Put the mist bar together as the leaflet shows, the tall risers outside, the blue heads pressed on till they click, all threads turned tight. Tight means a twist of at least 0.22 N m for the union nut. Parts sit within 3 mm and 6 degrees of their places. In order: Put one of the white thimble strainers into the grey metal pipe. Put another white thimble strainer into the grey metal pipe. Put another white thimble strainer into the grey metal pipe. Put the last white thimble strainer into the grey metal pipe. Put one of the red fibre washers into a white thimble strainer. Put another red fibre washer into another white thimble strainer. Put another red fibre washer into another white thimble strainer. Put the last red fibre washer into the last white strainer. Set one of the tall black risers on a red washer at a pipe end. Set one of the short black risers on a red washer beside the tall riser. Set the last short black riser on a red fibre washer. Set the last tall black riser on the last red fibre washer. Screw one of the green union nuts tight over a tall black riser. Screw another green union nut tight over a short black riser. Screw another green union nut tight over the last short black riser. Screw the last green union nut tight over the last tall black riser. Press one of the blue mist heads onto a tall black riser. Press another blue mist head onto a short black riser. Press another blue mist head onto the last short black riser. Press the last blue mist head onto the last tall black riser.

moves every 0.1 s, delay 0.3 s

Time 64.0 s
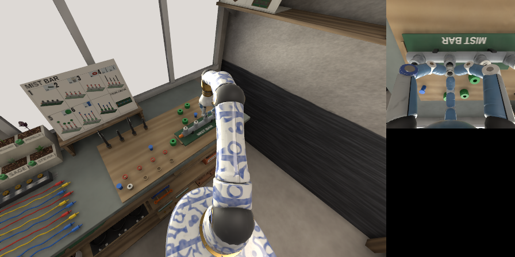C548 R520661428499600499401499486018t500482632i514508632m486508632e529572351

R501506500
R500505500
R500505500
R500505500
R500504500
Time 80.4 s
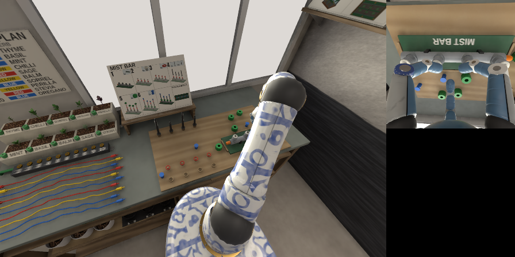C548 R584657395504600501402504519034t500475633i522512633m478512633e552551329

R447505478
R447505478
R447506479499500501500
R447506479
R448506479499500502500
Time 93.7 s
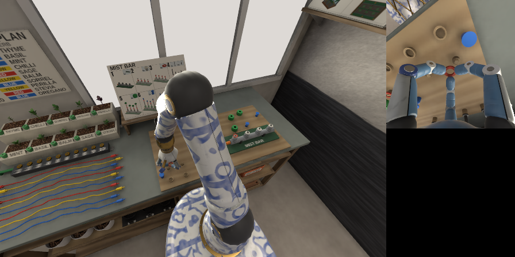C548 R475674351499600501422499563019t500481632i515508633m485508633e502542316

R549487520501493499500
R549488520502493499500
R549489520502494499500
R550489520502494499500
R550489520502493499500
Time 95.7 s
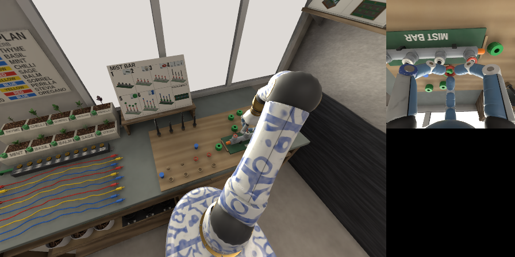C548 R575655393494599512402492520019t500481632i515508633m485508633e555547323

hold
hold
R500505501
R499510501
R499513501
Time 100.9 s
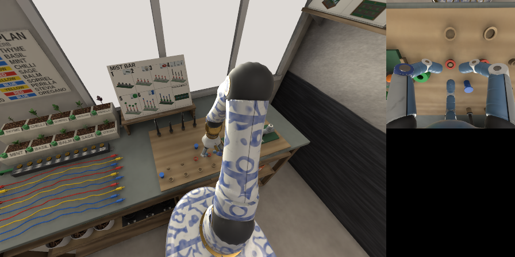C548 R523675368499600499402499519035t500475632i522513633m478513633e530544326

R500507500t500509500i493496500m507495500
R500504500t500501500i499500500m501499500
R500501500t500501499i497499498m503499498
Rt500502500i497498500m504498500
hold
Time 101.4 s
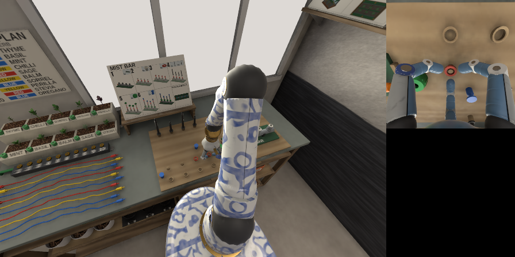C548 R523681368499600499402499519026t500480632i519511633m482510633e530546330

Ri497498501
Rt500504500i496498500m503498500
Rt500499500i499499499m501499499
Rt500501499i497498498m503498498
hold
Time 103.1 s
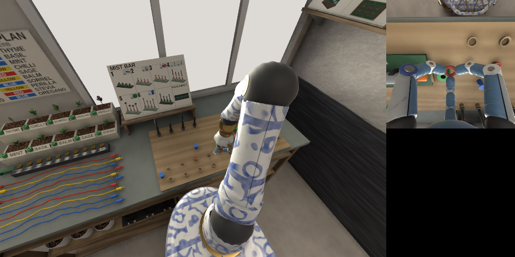C548 R542667368497600502402497519019t500481632i515509633m486508633e541539317

R550490520502500500500
R549491524503500500500
R546492527503500500500
R544493530503500500500
R542493533503500500500
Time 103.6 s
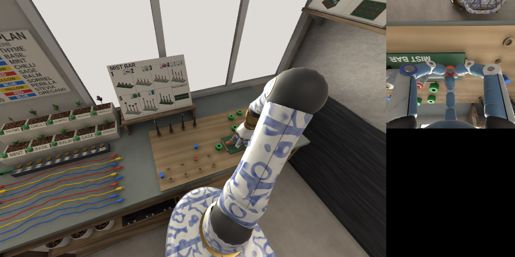C548 R571660378496600507402495519019t500481633i515509633m486508633e553543317

R539494535503500500500
R535495535503501500500
R526496529
R517497522502500500500
R508499512
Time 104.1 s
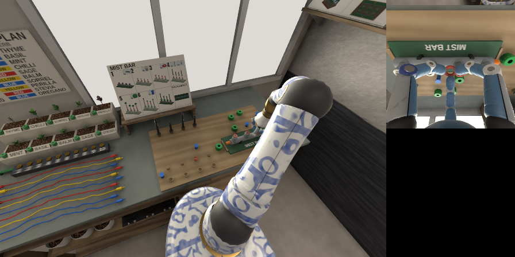C548 R591657394494599510402493518019t500481633i515509633m486508633e565554325

hold
hold
hold
R500504501
R500509502t500502498i498498498m502499499
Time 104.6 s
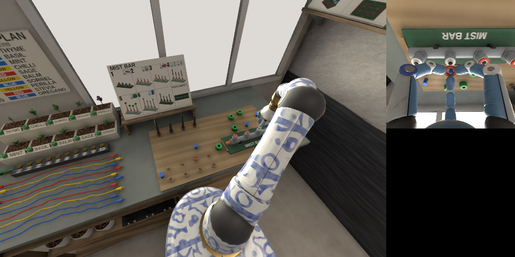C548 R597657401494599512402492518019t500481633i515509633m486508633e567558328

R500513502
R499513501
R499511500
R500508500
R500505500
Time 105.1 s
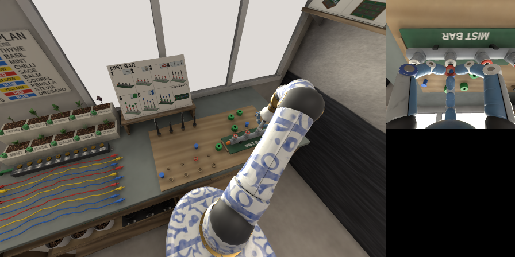C548 R597661402494599512402492518019t500481632i516509632m486508633e568561329

hold
R499501501
hold
R500502500
R501502499t500502499i499498499m501499499
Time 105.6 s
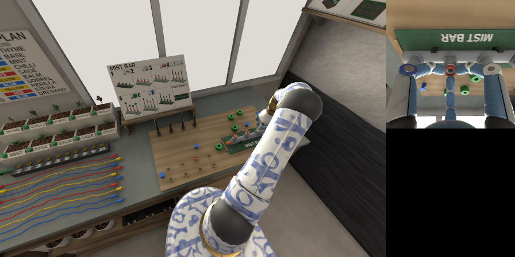C548 R597664402494599512402492518019t500481632i516509632m486508633e569562330

Rt500501500i500499500m501500500
R500501500t500499500i501500500m499500500
Rt500498500i501501500m499501500
Rt500497500i502502500m498501499
Rt500496500i503502500m496502499
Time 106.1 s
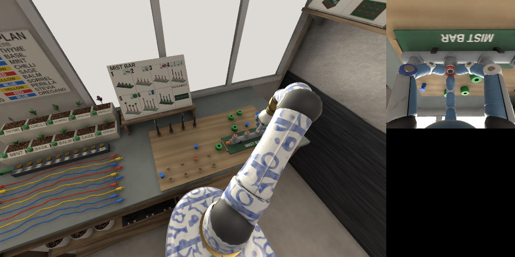C548 R597664402494599512402492518019t500481632i516508632m485508633e569562330

Rt500496500i504503500m494503500
hold
Rt500499501
Rm499501500
hold
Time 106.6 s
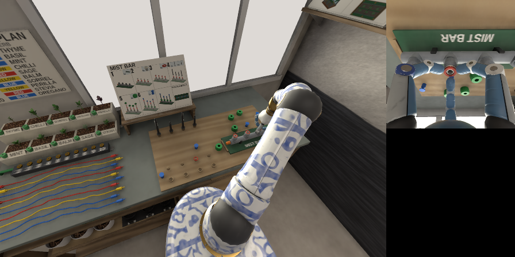C548 R597665402494599512402492518029t500477632i519511632m481511632e569562330

hold
R500493500t500499500i501501501m499501500
R499486499
R492482496i501501500
R483483492499500500500
R469487487498500499500e478477492
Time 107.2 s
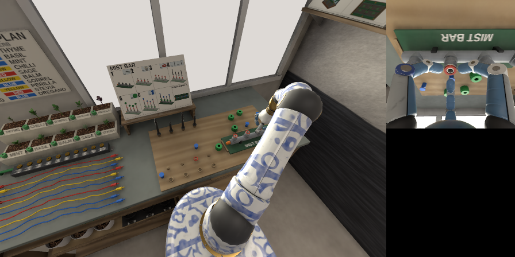C548 R597662402494599513402492518033t500475633i521512633m479512633e568561330

R458493482e473475490
R450497479498500500500
R448500477497500500500
R448503477497500500500
R448505477497500500500
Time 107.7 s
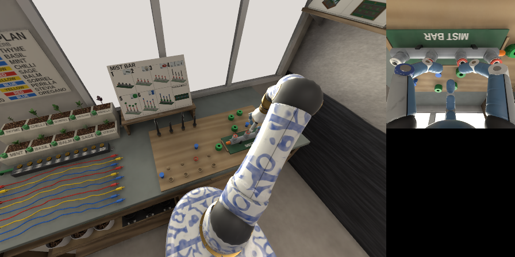C548 R580656394496599511402494519034t500475633i522513632m478513633e557549324

R448506478497500500500
R448507478497500500500
R448508478497500500500
R449509478
R449510478498500500500
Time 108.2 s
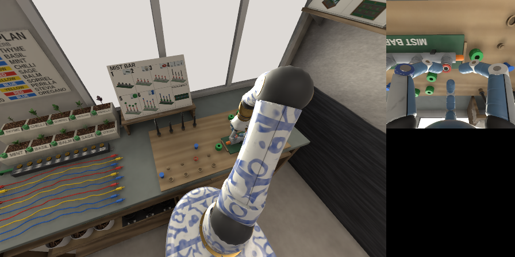C548 R550659381497600506402496519034t500475633i522513632m478513633e544541319

R449510478497499499500
R449511478
R449513478497500500500
R451514479
R454515481498500500500
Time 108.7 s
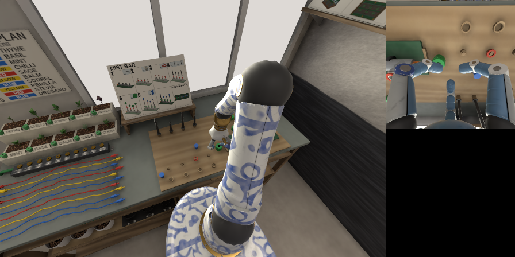C548 R526664370499600503402498519034t500475633i522513632m478513633e532538317

R465515485498500500500
R478513490
R490507495
R496502499
hold
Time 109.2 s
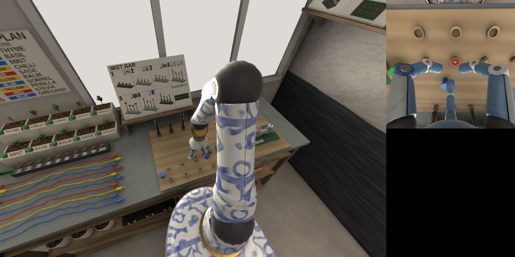C548 R505672361500600499402500519034t500475633i522513632m478513633e521540321

hold
R500504500
R500509501
R500513501
R500514501
R500513500
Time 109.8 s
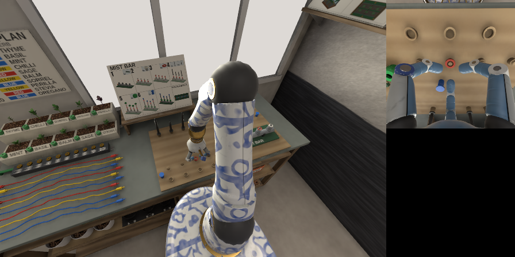C548 R504674361499600499402499519034t500475633i522513632m478513633e520541323

R500511500t500503500i498498500m502498500
R500507500t500509500i493496500m507496500
R500504500t500501500i499499500m501499500
Rt500501499i498499499m503499499
Rt500502500i497498500m503498500
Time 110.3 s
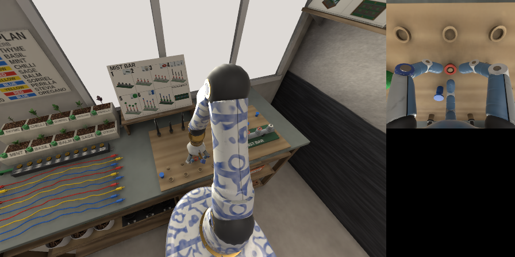C548 R504680361499600499402499519032t500477633i521512632m479512633e519545328

R500500500m504498500
Rt500504500m504498500
Rm502499500
Rt500501498i498499498m503498498
Rt500500499
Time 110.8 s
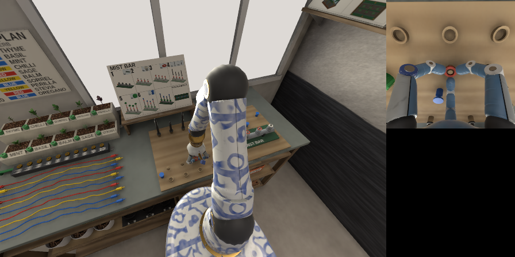C548 R504681361499600499402499519020t500482633i516509633m484509633e519545328

Rm502499498
R500499500
R500493500i498499499
R502486500
R509482499
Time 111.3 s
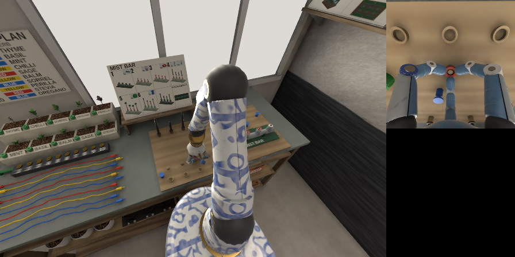C548 R504681361499600499402499519019t500482632i516509632m485508632e519545328

R518481499
R532481501501500500500
R544482503
R552485505501500501500
R554487507501500501500
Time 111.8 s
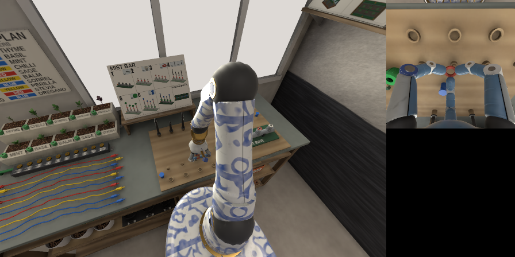C548 R512672362499600500402499519019t500482632i516509632m485508632e525540320

R554489510502500500500
R553490512
R553491514501500500500m501500500
R553492515502500500500
R553492516t500501499i498498499
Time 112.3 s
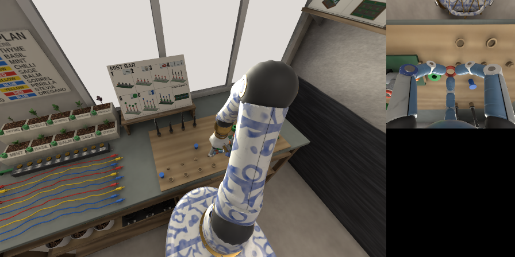C548 R539666366497600503402497519019t500482632i516509632m485508632e539538315

R552493518502500500500t500502499m502499499
R551493521502500500500
R551493522
R549494524502500500500
R548495526
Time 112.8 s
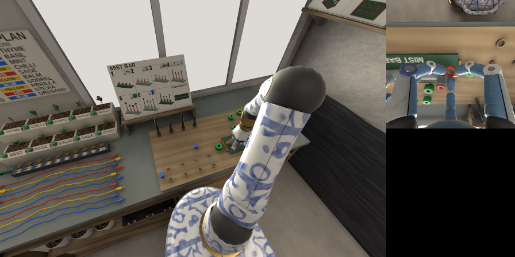C548 R564662374496600506402495519019t500482632i515508632m485509632e552542316

R548495527503500500500
R548494528
R547495530502501500500
R544496532502501500500
R542496534503500499500
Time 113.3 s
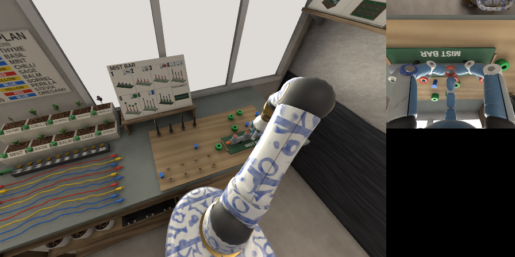C548 R590659388495600508402493518019t500482632i516508632m485509632e565552322

R539496533503500499500
R530497527
R521498520m501498499
R510499511
R503500505501500500500
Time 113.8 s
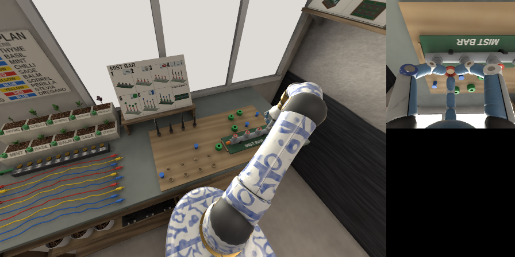C548 R612657404494599511402492518019t500482632i516508632m485509632e575570332

hold
hold
R500504500
R501509499
R501513499
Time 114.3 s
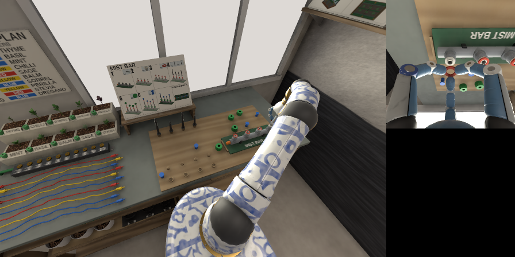C548 R616656408494599512402492518019t500482632i516508632m485508632e576575334

R501514500
R500512500
R500508500
R500504500
R500502500
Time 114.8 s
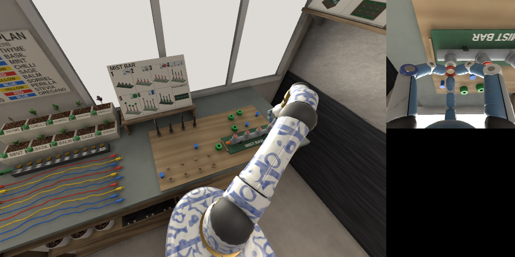C548 R616662408494599512402492518019t500482632i516508632m485508632e577577335

R499501501
R499501501
R500502501t500501500i497500499m502498499
R500502499i498500499m501498499
R500502499i499500500m501500500
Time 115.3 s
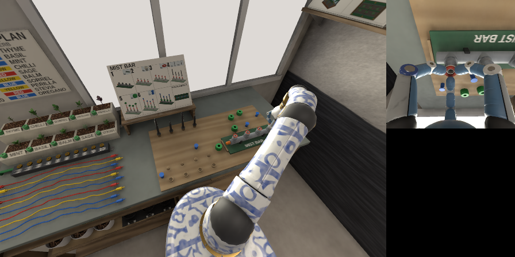C548 R616664408494599512402492518019t500482632i516508632m485508632e577578335

Rt500499500i501500500m500501500
Rt500498500i502500500m499501500
Rt500497500i503501500m498501499
Rt500496500i504502500m496502500
Rt500496500i504503501m495503500
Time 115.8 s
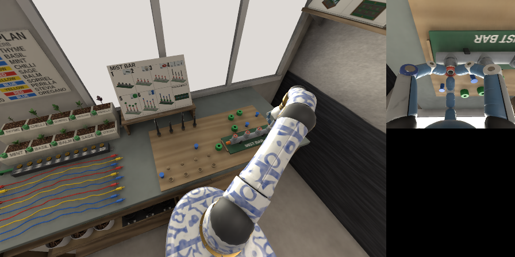C548 R616665408494599512402492518020t500482632i515509632m485509633e577578335

hold
Rt500498500
Ri501501500
hold
hold
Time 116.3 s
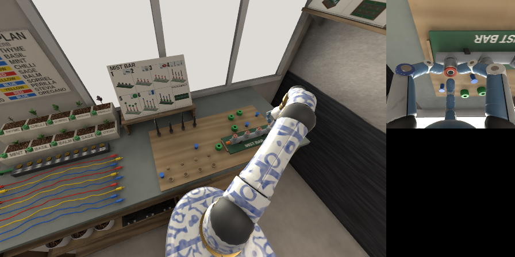C548 R616665408494599512402492518031t500476632i520511633m479512632e577578335

hold
R500492500t500502500i498499499m502499499
R498486500i497498499m503498499
R489485500t500501500i499499500m501499500
R477488501t500502499i498499499m502499499
R462488503499500499500t500500501i501501501m500501501
R450488504498500499500t500500501
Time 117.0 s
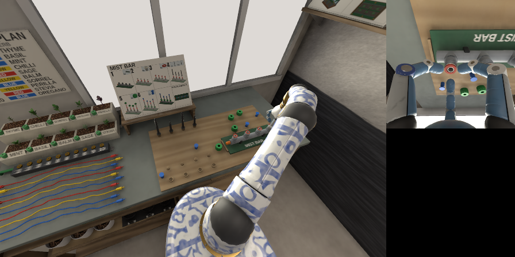C548 R615660408494599512402492518028t500477632i519511632m481511632e576575335

R444489504
R443490503498500500500
R443491503498500500500
R442491504498500500500
R442491505498500500500
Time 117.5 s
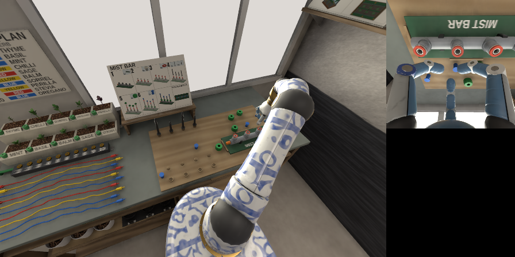C548 R590655410496599510402494519029t500478633i520511633m481512633e563561334

R442492504498500500500
R442492504498500500500
R443492504498500500500
R443493504498499500500
R442492504498499500500
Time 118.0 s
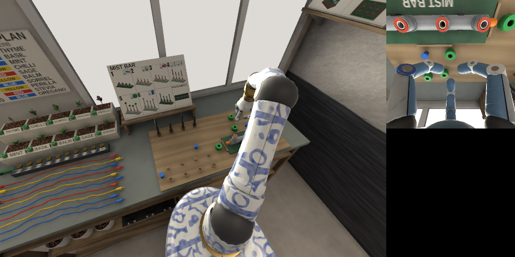C548 R562651412497600508402496519029t500478633i520511633m481512633e548554334

R442492504498500500500
R443493504
R443493504498500500500
R443493504
R442493504498500500500
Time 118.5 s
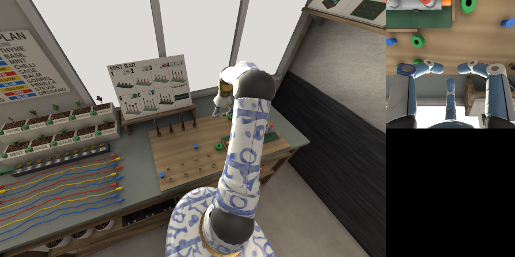C548 R532647414498600504402497519029t500478633i520511633m481512633e535552336

R443493504
R444493504499500500500
R446494504499500500500
R457495503499500500500
R470497502499500500500
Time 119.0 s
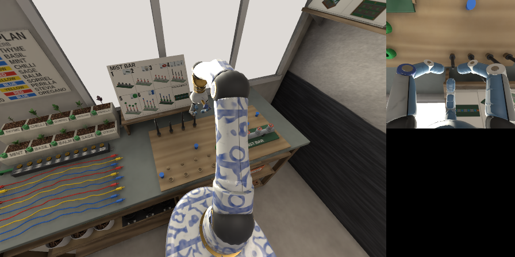C548 R502643416498600501402498519029t500478633i520511633m481512633e521556340

R485498501
hold
hold
hold
R500500500
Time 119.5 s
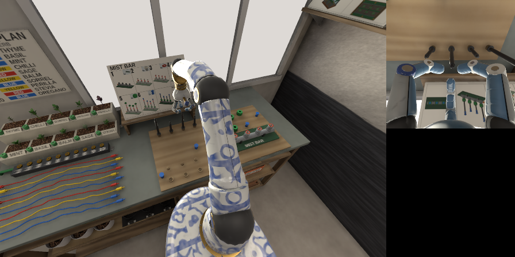C548 R485641416499600499402499519029t500478633i520511633m481512633e514560342

R500501500
R499508500
R498516500
R498524500
R499530500
R500532500
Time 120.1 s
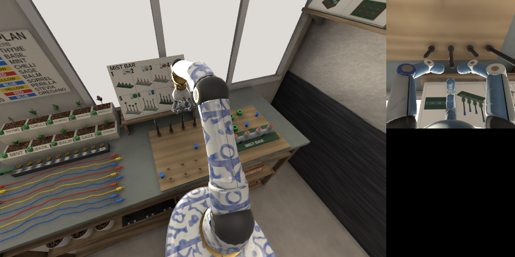C548 R485644417499600499402499519029t500478633i520511633m481512633e513561343

R500531500
R500524500
R500518500t500503500i498499500m502498500
R500511500t500505500i496497500m504497500
R500507500t500505500i496497500m504497500
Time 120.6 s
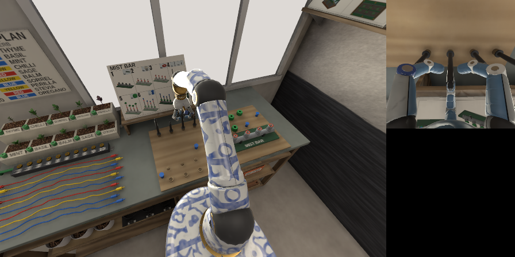C548 R485659417499600499402499519029t500478633i520511633m481512633e513566347

Rt500504500i496497500m505497500
Rt500504500i495498500m505497500
Rt500504500i495498500m505497500
Rt500504500i495498500m505497500
Rt500505500i495497500m505497500
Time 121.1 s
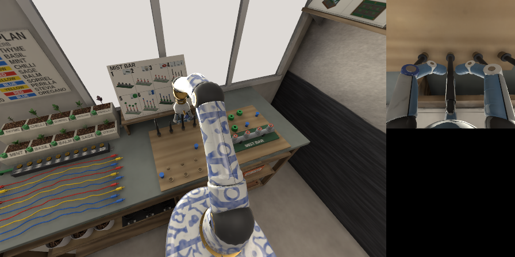C548 R485664417499600499402499519017t500483633i515508633m486508633e512567347

Rt500501499i498499499m502499499
Rt500503497i495497496m505497496
Rt500505495i492495493m508495493
Rt500507495i491495493m509495492
Rt500506496
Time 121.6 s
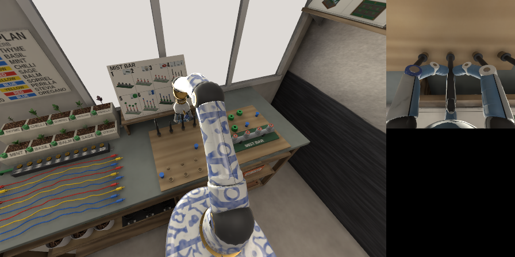C548 R485663417499600499402499519009t500487633i511507633m490506633e512567347

R500499500m508495494
R500495500
R500491500
R500485499
R502481499
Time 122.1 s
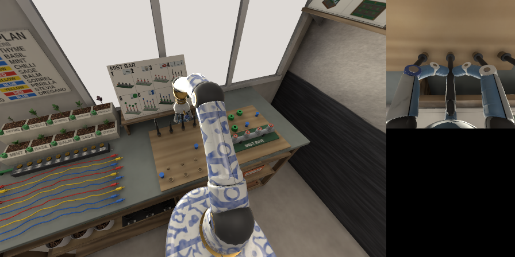C548 R485663417499600499402499519008t500488632i511506632m490505632e513567347

R510480496
R521484492
R535485487
R545485483
R550485480
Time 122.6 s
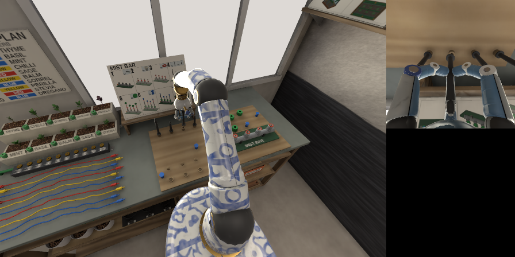C548 R489654415499600500402499519008t500488632i511506632m490505632e515561344

R552487480
R552488480
R553488480
R552488480
R552488480
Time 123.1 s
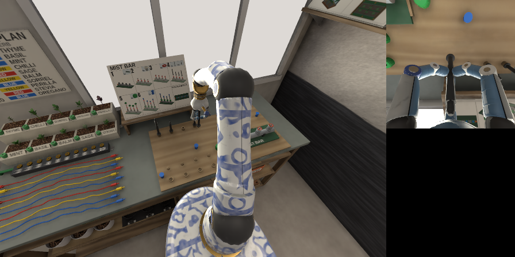C548 R514647405499600500402498519008t500488632i511506632m490505632e528549333

R552489480
R552490480
R551490480
R549490481499500499500
R539492485
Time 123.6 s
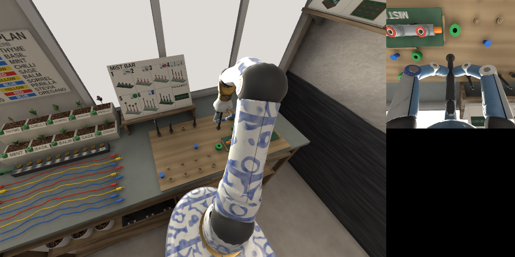C548 R544641394498600500402498519008t500488632i511506632m490505632e538542322

R527495490
R514497495
hold
R500500500
hold
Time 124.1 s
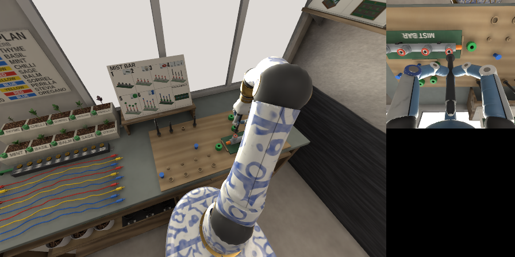C548 R559638388499600500402499519008t500488632i511506632m490505632e543539317

hold
R500504500501500500500
R500508501
R500510500501500501500
R500511500
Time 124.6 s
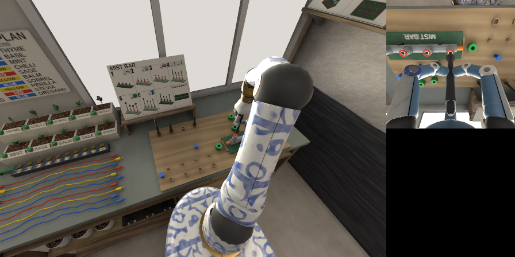C548 R560639388499600500402499519008t500488632i511506632m490505632e543539317

R500509500
R500507500
R500506500
R500506500
R500506500
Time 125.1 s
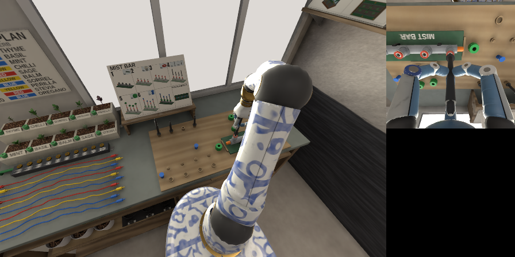C548 R559644388498600501402498519008t500488632i511506632m490505632e544541318

R500506500
R500505500
R500505500
R500504500
R500503500
